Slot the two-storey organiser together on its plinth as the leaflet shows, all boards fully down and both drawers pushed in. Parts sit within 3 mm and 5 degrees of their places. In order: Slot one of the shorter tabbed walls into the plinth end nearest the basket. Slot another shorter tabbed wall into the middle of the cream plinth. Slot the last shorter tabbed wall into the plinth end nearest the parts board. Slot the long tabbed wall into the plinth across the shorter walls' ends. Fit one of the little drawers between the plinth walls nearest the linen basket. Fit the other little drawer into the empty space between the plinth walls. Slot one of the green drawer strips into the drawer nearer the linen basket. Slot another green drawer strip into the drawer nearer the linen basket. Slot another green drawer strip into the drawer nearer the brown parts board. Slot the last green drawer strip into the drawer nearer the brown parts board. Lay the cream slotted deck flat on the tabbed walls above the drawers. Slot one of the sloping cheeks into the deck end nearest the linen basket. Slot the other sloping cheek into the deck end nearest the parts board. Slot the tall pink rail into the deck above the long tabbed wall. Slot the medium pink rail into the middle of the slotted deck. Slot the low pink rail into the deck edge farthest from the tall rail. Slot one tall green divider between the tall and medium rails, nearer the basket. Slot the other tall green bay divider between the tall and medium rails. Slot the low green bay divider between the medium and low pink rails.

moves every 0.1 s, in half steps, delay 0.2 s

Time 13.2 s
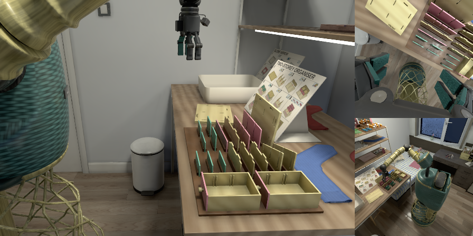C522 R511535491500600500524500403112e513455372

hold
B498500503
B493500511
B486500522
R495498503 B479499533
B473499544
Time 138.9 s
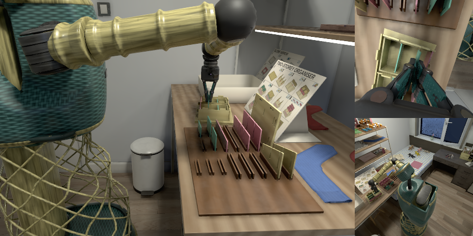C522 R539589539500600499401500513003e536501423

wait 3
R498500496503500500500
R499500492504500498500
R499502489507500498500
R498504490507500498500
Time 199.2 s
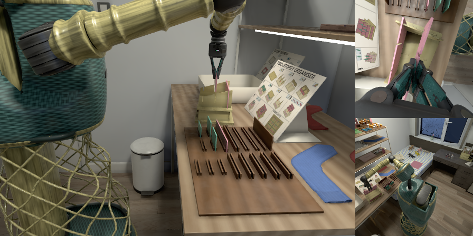C522 R548564552500600499401500512003e532482435

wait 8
R500504497500502500500
R500510497
R501514498
R500514500
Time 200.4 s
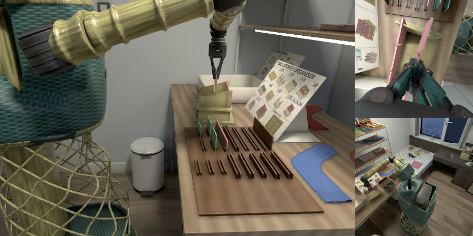C522 R548565551500600499401500513003e532482435

R500516500
R499520502
R499528502
R500534500
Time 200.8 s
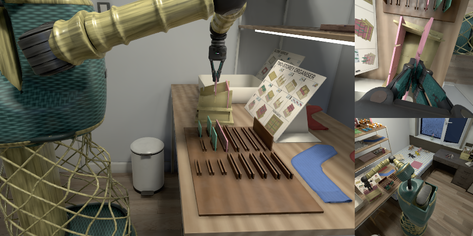C522 R548568551500600499401500513003e533484435

R500536500
R500536500
R500534500
R500532500
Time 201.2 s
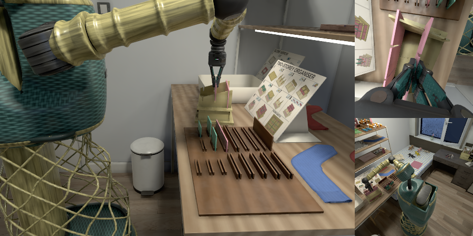C522 R548575551500600499401500513003e534487436

R500526500
R500516500
R500506500
hold
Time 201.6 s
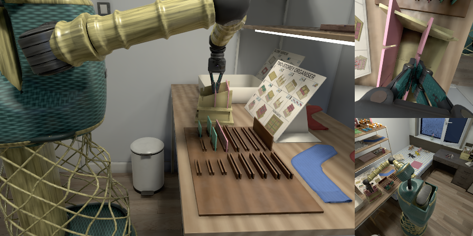C522 R548582551500600499401500513003e535491436

hold
hold
R500502500500500500516
hold
hold
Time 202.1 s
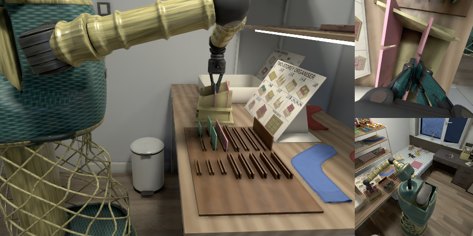C522 R548583551500600499401500513005e535491436

hold
R500488500
R500472500
R499458494
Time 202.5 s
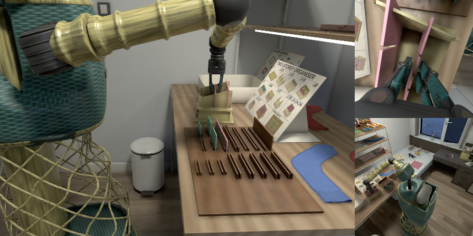C522 R548583551500600499401500513022e535491436

R497452485
R497456459500498500500e494482454
R498466426500496500500
R498480403499494502500
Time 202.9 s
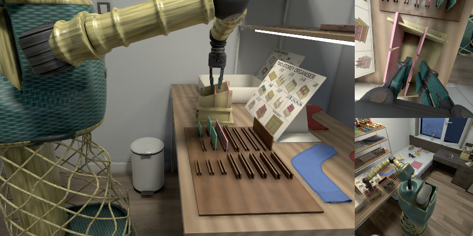C522 R548574549500600500401500513022e534487434

R496488397499494502500
R495494398499494502500
R496496397499494502500
R496496397
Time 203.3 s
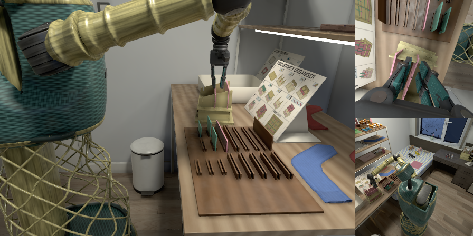C522 R547570528500600500400500509022e531484415

R496496397500496500500e470508401
R496500397500494500500e467514401
R496508397499494502500e463514406
R495522401497494500500e464522414
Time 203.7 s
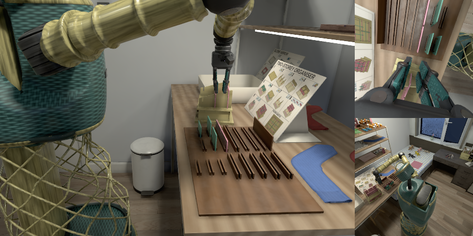C522 R546569505500600500400500505022e525484392

R496538407497494500500e465528420
R497556421499494502500
R497576441499494502500
R499580463498494499500
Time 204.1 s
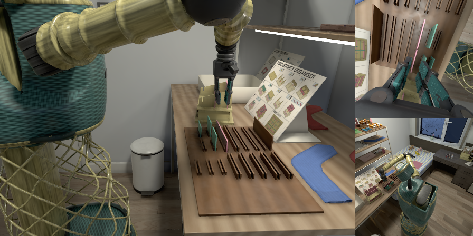C522 R545575483500600500400500500022e516489372

R500570484498496499500
R498554496500498500500
R500540500
R500524500
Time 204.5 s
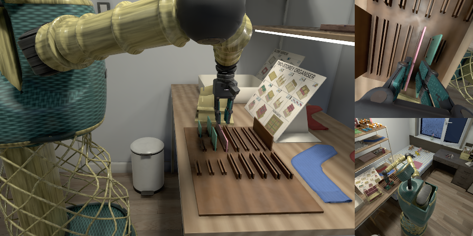C522 R545593476500600499400500496022e514498366

R499508502e503510503
R499500502
hold
hold
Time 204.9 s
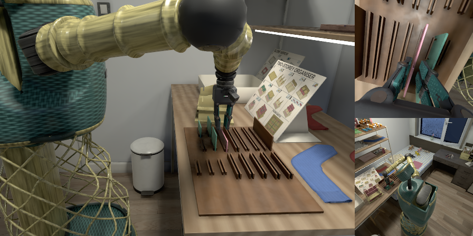C522 R545596476500600499400500496022e515500366

hold
R500516500
R500532500
R500538500
R500532500
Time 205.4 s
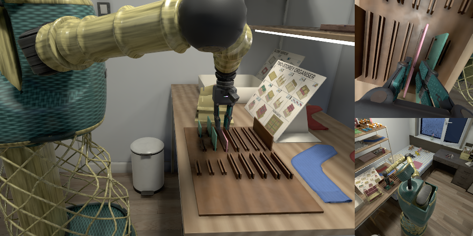C522 R545597476500600499400500496022e515500366

R500518500
hold
hold
R499498502500500500478
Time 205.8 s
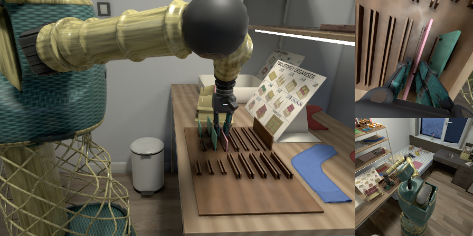C522 R545604476500600499400500496022e517503367

hold
hold
hold
R500500500
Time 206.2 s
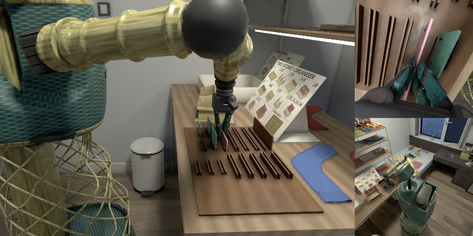C522 R545604476500600499400500496003e517503367

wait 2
R500482500
R499460502
R499436502e489476491
R499418504498502499500e488470490
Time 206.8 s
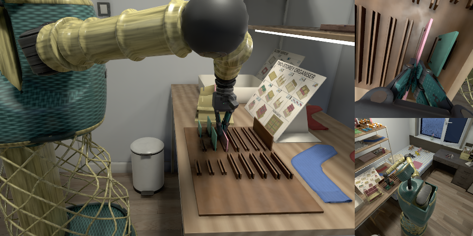C522 R545600476500600500400500496003e516501367

R497404510499504502500
R495398525499506502500
R492402545500506500500
R490412564500506500500
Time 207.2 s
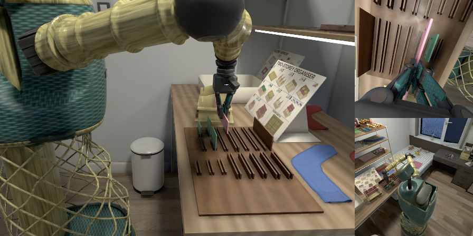C522 R544580478500600499400500499003e513492366

R487434582500506500500
R486454597500506500500e534470585
R484476605500506500500e538478593
R483490610500504500500e539484601
